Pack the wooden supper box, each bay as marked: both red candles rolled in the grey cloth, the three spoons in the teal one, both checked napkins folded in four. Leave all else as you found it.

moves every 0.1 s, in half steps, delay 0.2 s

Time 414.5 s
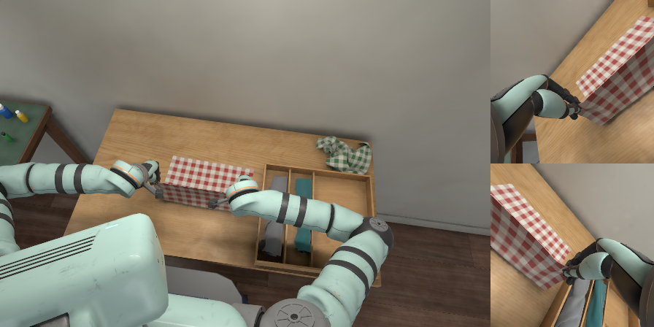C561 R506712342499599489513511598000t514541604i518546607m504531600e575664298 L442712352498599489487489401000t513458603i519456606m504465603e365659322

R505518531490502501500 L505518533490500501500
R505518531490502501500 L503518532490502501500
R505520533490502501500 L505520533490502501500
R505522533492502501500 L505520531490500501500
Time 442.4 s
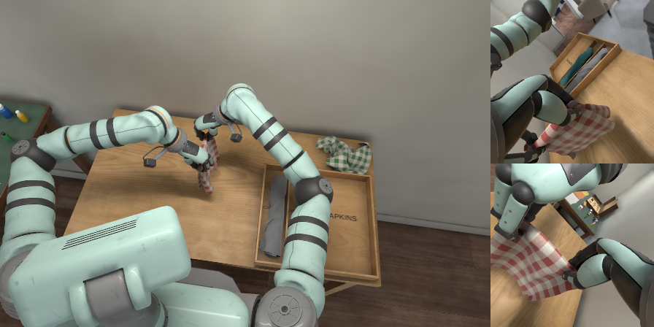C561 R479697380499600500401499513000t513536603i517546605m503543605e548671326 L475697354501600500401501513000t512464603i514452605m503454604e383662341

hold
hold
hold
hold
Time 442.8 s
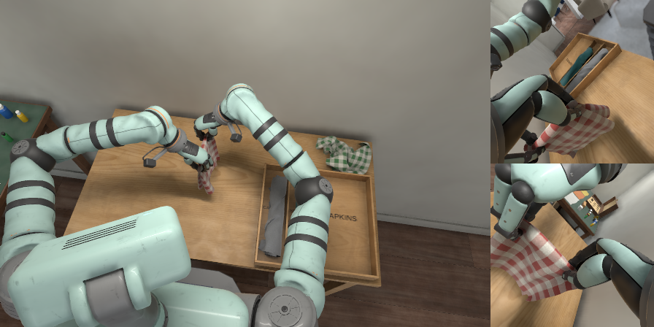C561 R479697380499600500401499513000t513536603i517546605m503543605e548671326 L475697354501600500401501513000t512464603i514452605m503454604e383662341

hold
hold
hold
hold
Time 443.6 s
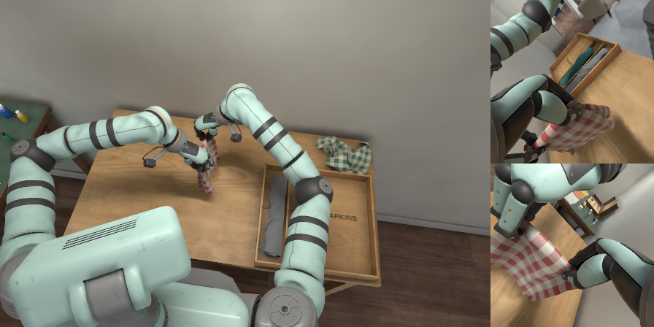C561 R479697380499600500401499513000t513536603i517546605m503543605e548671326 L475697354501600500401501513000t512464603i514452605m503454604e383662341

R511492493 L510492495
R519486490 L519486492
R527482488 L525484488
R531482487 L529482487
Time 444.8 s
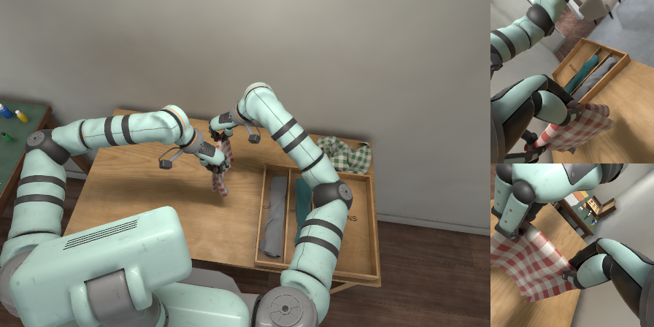C561 R490691376499600500401499513000t513536603i517546605m503543605e558669323 L487690350501600500401501513000t512464603i514452605m503454604e392658345

hold
hold
hold
hold
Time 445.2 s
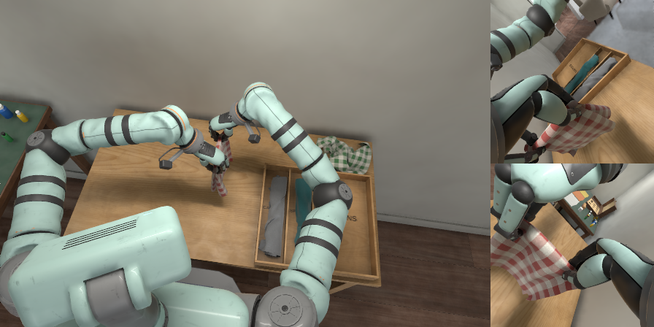C561 R490691376499600500401499513000t513536603i517546605m503543605e558669323 L487690350501600500401501513000t512464603i514452605m503454604e393658345

B500497500
B500490500
B500480500
B500469500
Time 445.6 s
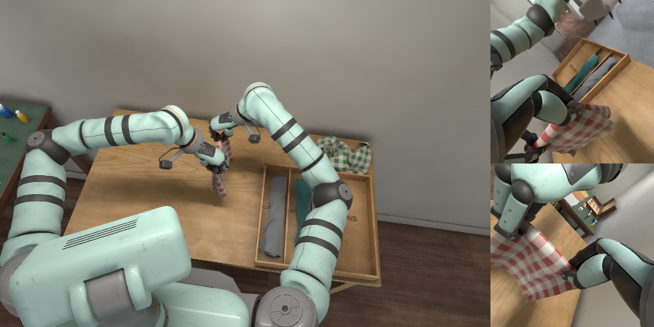C561 R490691376500600500401500513000t513536603i517546605m503543605e560669322 L487690350501600500401501513000t512464603i514452605m503454604e394658344

B500460500
B501452501
B501445501
B500440500
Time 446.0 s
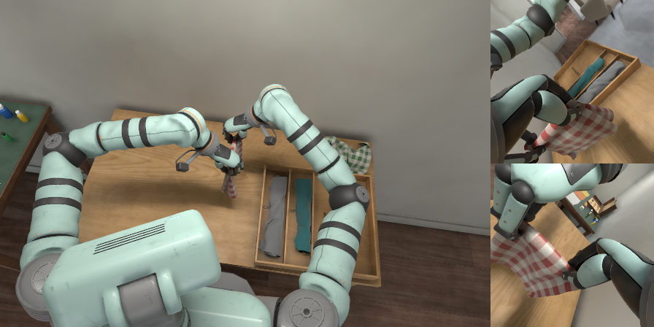C561 R506691374499600500401499513000t513536603i517546605m503543605e577669320 L502690348501600500401501513000t512464603i514452605m503454604e412658342

B500437500
B500435501
B500435501
B501436500
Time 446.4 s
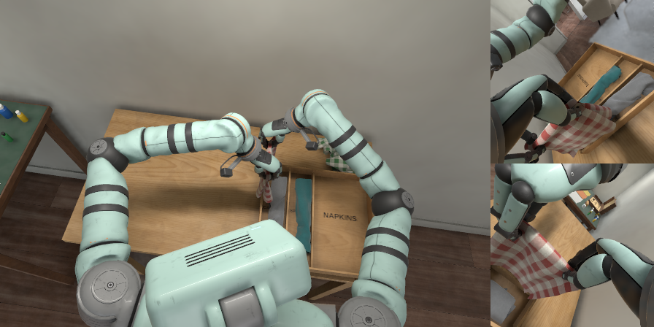C561 R532691371499600500401499513000t513536603i517546605m503543605e604669317 L529690345501600500401501513000t512464603i514452605m503454604e438658339

B501440500
B500446500
B501451504
B500456508
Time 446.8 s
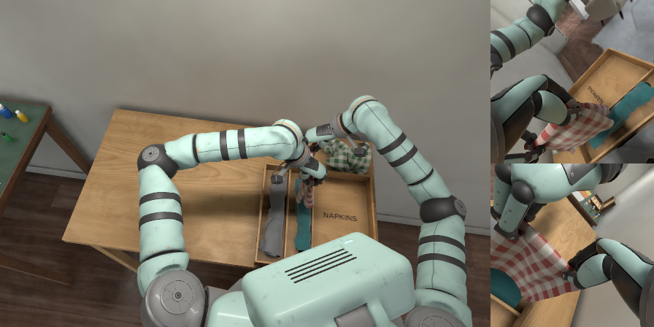C561 R560691369499600499401499514000t513536603i517546605m503543605e631669313 L556690343501600499401501513000t512464603i514452605m503454604e465657337

B498468502
B498480498
R497498492
hold
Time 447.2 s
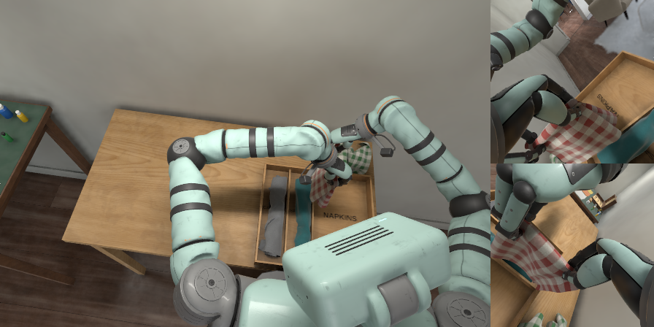C561 R576690365499600500401499513000t513536603i517546605m503543605e650669310 L572689339501600500401501512000t512464603i514452605m503454604e481655333

hold
hold
hold
R523498490502500502500
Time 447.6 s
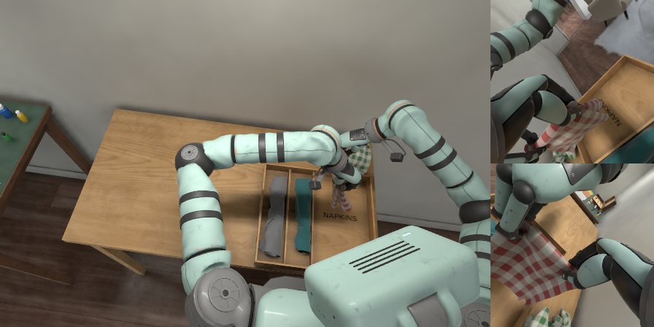C561 R574690365500600500401500512000t513536603i517546605m503543605e649669310 L571690340502600500401502512000t512464603i514452605m503454604e480656334

hold
hold
hold
hold
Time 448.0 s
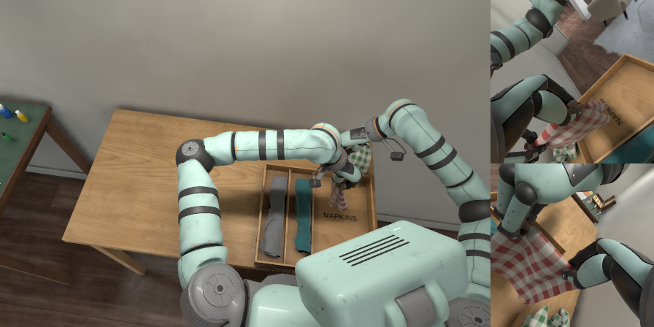C561 R576690365500600500401500512000t513536603i517546605m503543605e650669310 L573690340501600500401501513000t512464603i514452605m503454604e481655335

R502502496 L500502496
hold
hold
hold
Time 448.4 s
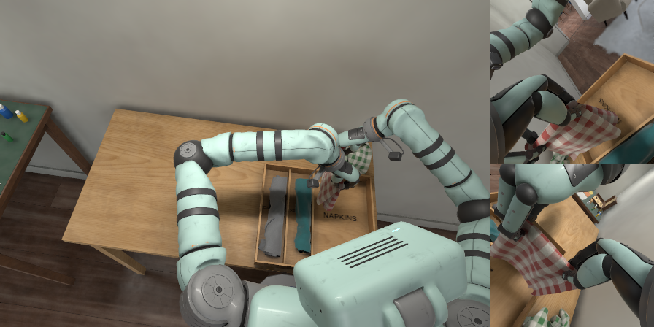C561 R575690365500600500401500512000t513536603i517546605m503543605e650669310 L571690340501600500401501512000t512464603i514452605m503454604e481656335

hold
hold
hold
hold
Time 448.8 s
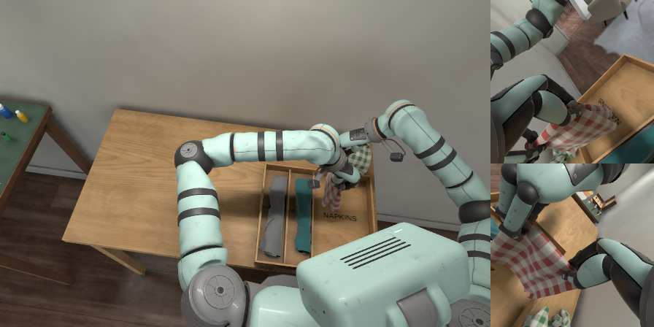C561 R575690365500600500401500512000t513536603i517546605m503543605e650669310 L571690340501600500401501512000t512464603i514452605m503454604e481656335

hold
hold
hold
hold
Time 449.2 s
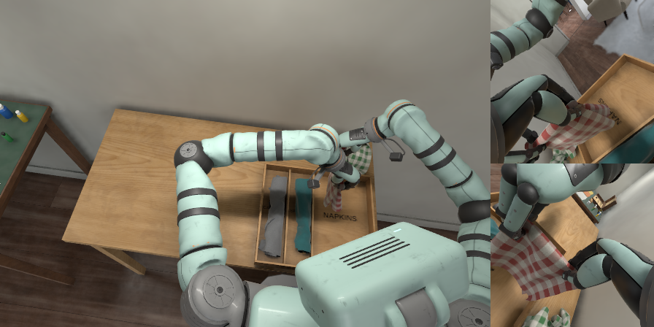C561 R575690365500600500401500512000t513536603i517546605m503543605e650669310 L571690340501600500401501512000t512464603i514452605m503454604e481656335

hold
hold
hold
hold
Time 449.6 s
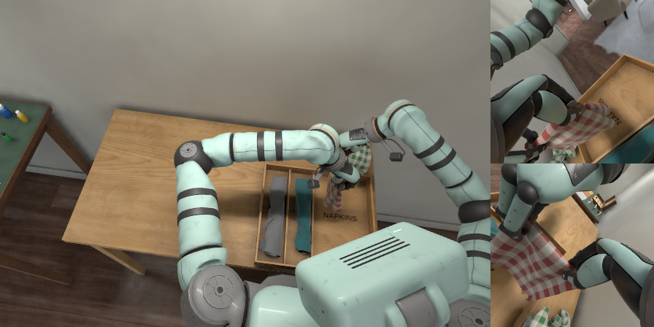C561 R575690365500600500401500512000t513536603i517546605m503543605e650669310 L571690340501600500401501512000t512464603i514452605m503454604e481656335

hold
hold
hold
hold
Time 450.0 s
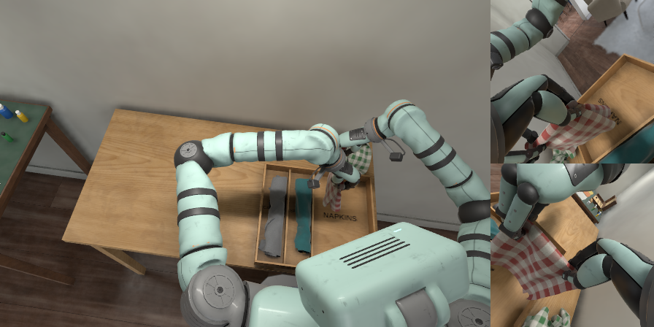C561 R575690365500600500401500512000t513536603i517546605m503543605e650669310 L571690340501600500401501512000t512464603i514452605m503454604e481656335

hold
hold
hold
hold
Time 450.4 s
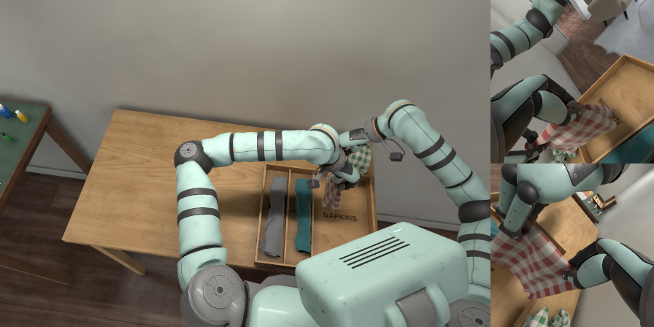C561 R575690365500600500401500512000t513536603i517546605m503543605e650669310 L571690340501600500401501512000t512464603i514452605m503454604e481656335

hold
hold
hold
hold
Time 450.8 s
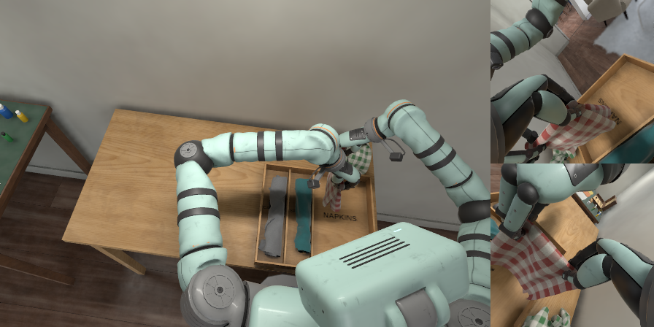C561 R575690365500600500401500512000t513536603i517546605m503543605e650669310 L571690340501600500401501512000t512464603i514452605m503454604e481656335

R527500492 L529502493
R553502489502500504500 L555502489502500504500
R575502487 L576502485
R588502486499500506500 L588504482502500504500
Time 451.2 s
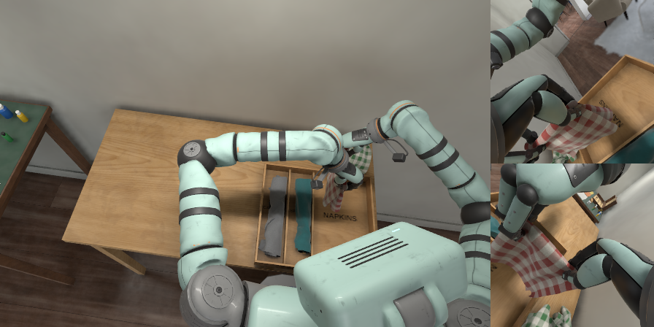C561 R579690364500600500401500512000t513536603i517546605m503543605e651670309 L575690340501600500401501513000t512464603i514452605m503454604e483656335

R592504486 L592504482
R590504486500502504500 L590504484500500502500
R582504485500502504500 L582506485500500502500
R573506487500500504500 L573506487502498502500
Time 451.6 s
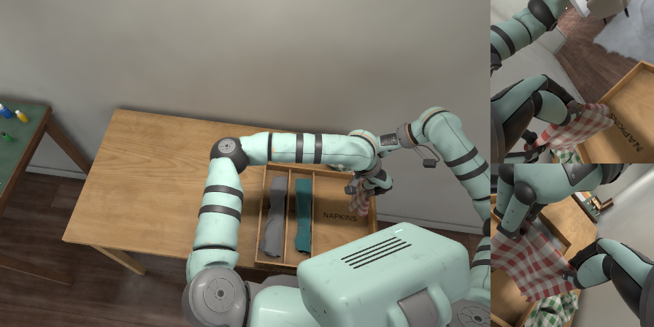C561 R599691362496600501401496513000t513536603i517546605m503543605e665671297 L596691336497600500401497513000t512464603i514452605m503454604e506653336

R565510490 L565508488
R557512491 L557510489
R551514491 L551512491
R547518492 L547514492
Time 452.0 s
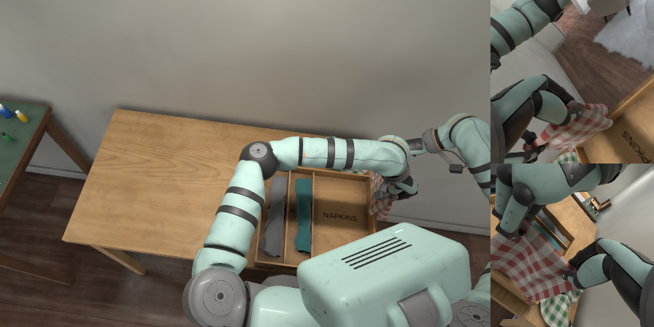C561 R612692360494600500401494512000t513536603i517546605m503543605e670671292 L609692334495600500401495512000t512464603i514452605m503454604e518653333

R537520493 L537518493
R525520494 L525520494
R512520495500500498500 L512520497500500496500
R504522496500500496500 L504520498501500494500
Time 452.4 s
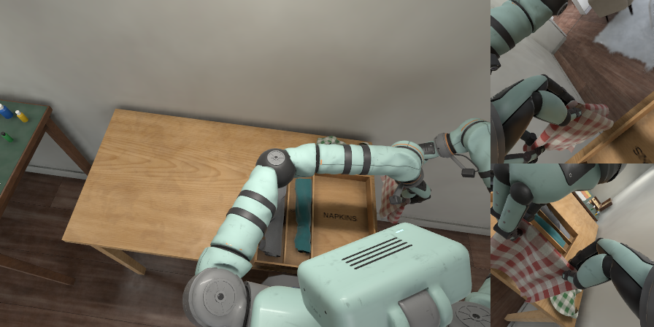C561 R621696359495600500401495512000t513536603i517546605m503543605e673672287 L618696333495600500401495512000t512464603i514452605m503454604e528655329

R502522496501500494500 L500522498501500492500
R500522496501502494500 L498522496501500492500
R494520495501502494500 L492518497499500494500
R484518497501500494500 L482516498499500494500
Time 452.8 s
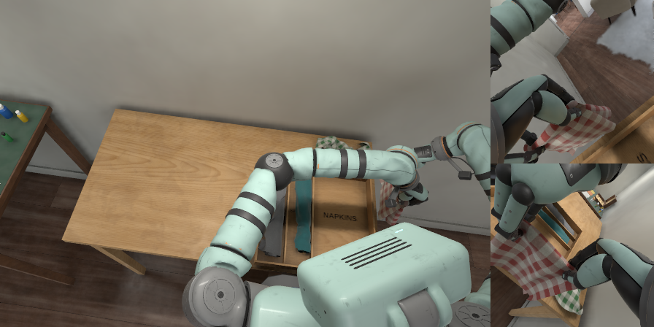C561 R621701359499600500401499513000t513536603i517546605m503543605e673674287 L618701333501600500401501512000t512464603i514452605m503454604e526660330

R470514499499500494500 L468514499499500492500
R458512502499500492500 L458514500499500494500i503518492
R454514502501500492500 L454514502499500494500
R456516502501500494500 L456516502499500494500
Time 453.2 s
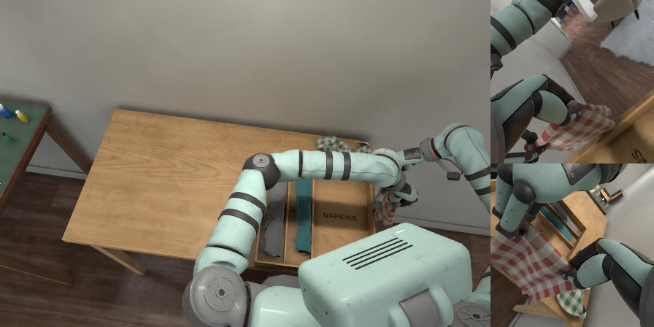C561 R615704360505600499401505512000t513536603i517546605m503543605e670675291 L611704334507600499401507512000t512464603i514452604m503454604e516665332

R460520500501502494500 L460522500499500494500
R464526501501502494500 L464528501499500494500
R466532501501500494500 L464532499499500494500
R466534501501500494500 L464536499500500496500
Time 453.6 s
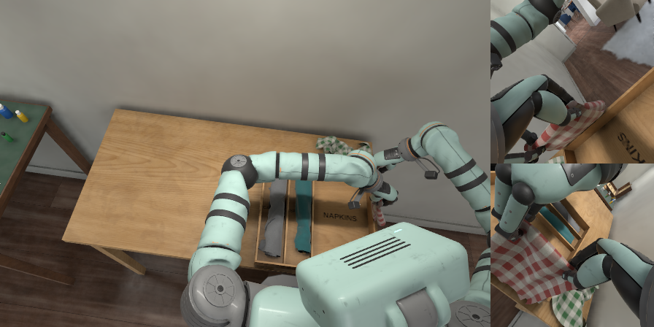C561 R606707361510599499401511513000t513536603i517546605m503543605e666676295 L602707335512599499401512512000t511464603i513452604m503454604e507669334

R466536501499500494500 L466536499498502496500
R466536501499500494500 L466538499499502494500
R466534501501500494500 L466538499499500494500
R466534499501500494500 L466536499499500494500
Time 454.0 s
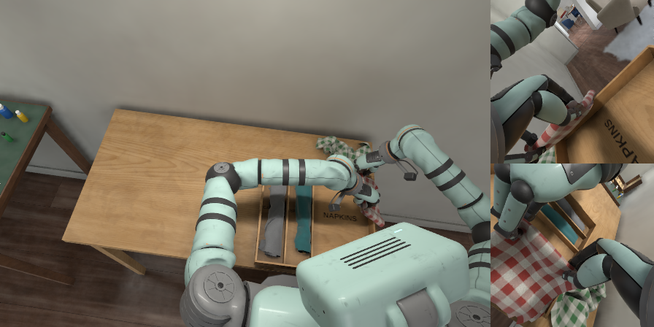C561 R597716362517599497402517512000t513536603i517546605m503543605e659679300 L593716336518598498403518513000t511464603i513452604m503454604e494679332

R468534499501500494500 L466534499499500494500
R468534499501500494500 L468536499500500496500
R470532499501500494500 L470534497500500496500
R472528499501502494500 L472530496499500494500
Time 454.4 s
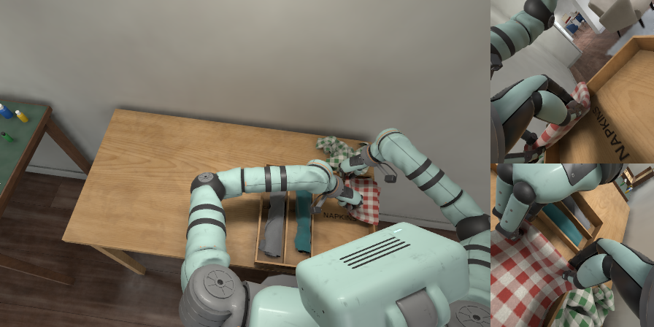C561 R589724363522597497403522512000t513536603i517546605m503543605e652682304 L585724337523597497404524512000t511464603i513452604m503454604e485686328

R476524500501502494500e425514533 L476526498498500496500
R478522500500500496500 L480522496498500498500
R480520498 L480522496500500498500
R482518498502500498500 L482520496500500498500
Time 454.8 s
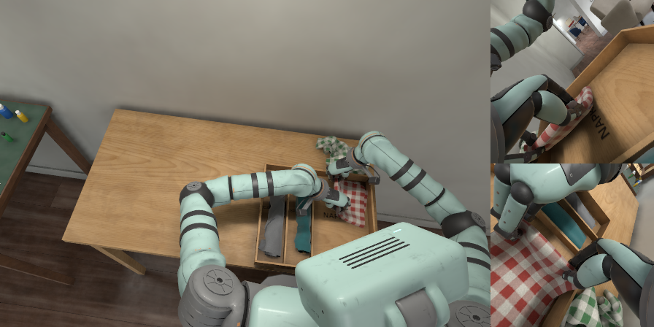C561 R583729363526596496404527512000t513536603i517546605m503543605e647685306 L580729338528596496405528512000t512464603i514452605m503454604e479690325

R484516499502500496500 L484518497500500498500
R486514499500500496500 L486516497500500498500
R488512497 L488514495
R492510497500500498500 L492510495500500498500
